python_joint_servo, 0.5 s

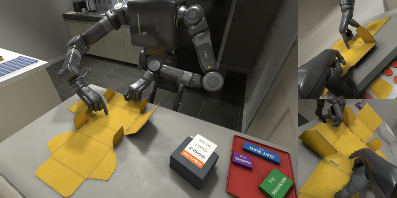R joints 59 34 -71 80 95 -62 -58, 476 -95 13, 2 1 -100, -2 100 1, 73, tips 15 -14 121, 14 104 124, 6 44 74, -10 40 66, -21 39 60. L joints 30 34 -82 128 -23 -77 73, 335 23 10, 36 -11 -93, -88 28 -38, 27, tips 16 -18 107, 16 -77 108, 6 -44 75, -10 -40 66, -22 -39 60. Torso joints 347. Base. Camera 860 434 537, -68 -39 -62, -48 88 -3
right.servo_j([1.031, 0.595, -1.236, 1.395, 1.663, -1.084, -1.011])
right.gripper.move(0.073)
right.move_thumb(0.015, -0.014, 0.121)
right.move_index(0.014, 0.104, 0.124)
right.move_middle(0.006, 0.044, 0.074)
right.move_ring(-0.010, 0.040, 0.066)
right.move_little(-0.021, 0.039, 0.060)
left.servo_j([0.516, 0.587, -1.440, 2.238, -0.394, -1.343, 1.275])
left.gripper.move(0.027)
left.move_thumb(0.016, -0.018, 0.107)
left.move_index(0.016, -0.077, 0.108)
left.move_middle(0.006, -0.044, 0.075)
left.move_ring(-0.010, -0.040, 0.066)
left.move_little(-0.022, -0.039, 0.060)
torso.move(0.347)
base.move(0.000, 0.000, 0.000)

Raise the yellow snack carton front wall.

right.servo_j([1.011, 0.586, -1.248, 1.372, 1.662, -1.084, -1.041])
right.gripper.move(0.058)
right.move_thumb(0.012, -0.007, 0.122)
right.move_index(0.020, 0.092, 0.127)
right.move_ring(-0.010, 0.041, 0.066)
right.move_little(-0.022, 0.039, 0.059)
left.servo_j([0.643, 0.569, -1.346, 2.231, -0.118, -1.379, 1.190])
left.gripper.move(0.028)
left.move_index(0.016, -0.076, 0.108)
left.move_little(-0.021, -0.039, 0.060)
